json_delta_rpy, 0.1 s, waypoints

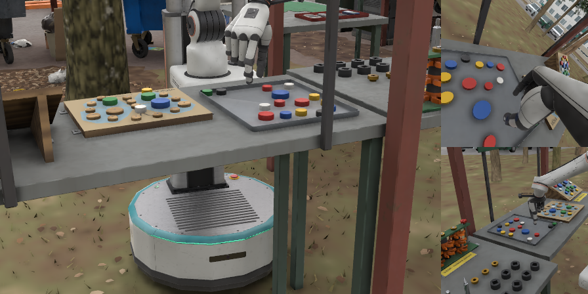R 591 7 76, 1 -1 -100, 76 -65 1, 35, tips 21 27 177, 21 106 178, 9 61 105, -14 57 94, -31 55 84. Camera 2175 -516 483, -90 24 -35, 26 97 -1

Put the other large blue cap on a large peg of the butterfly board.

{"arm": {"position": {"x": 8.8, "y": 57.9, "z": -9.8}, "rotation": {"roll": 0.8, "pitch": 0.1, "yaw": 0.8}, "index": {"index_x": 0.0, "index_y": -0.1, "index_z": 0.0}, "middle": {"middle_x": 0.0, "middle_y": 0.5, "middle_z": -0.5}, "ring": {"ring_x": 0.0, "ring_y": 0.1, "ring_z": -0.5}, "little": {"little_x": 0.2, "little_y": -0.1, "little_z": -0.4}}}
